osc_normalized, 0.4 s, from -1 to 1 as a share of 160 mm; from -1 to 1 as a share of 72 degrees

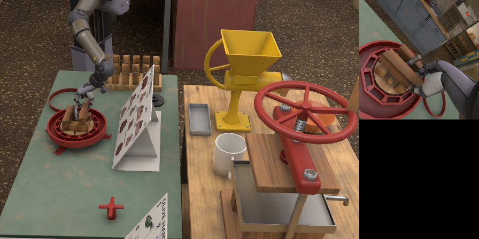R 337 -620 142, 3 -4 -100, -87 -49 0, 21, tips 13 23 104, 20 56 105, 5 56 105, -8 36 47. Base. Camera 1346 -1772 1225, -34 72 -60, 88 47 6

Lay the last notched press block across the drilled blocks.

[0.003, 0.004, -0.077, -0.019, 0.005, -0.001, 0.84, 0.000, 0.000, 0.000, 0.000, 0.000, 0.000, 0.000, 0.000, 0.000, 0.000, 0.000, 0.000, 0.000, 0.000, 0.000]
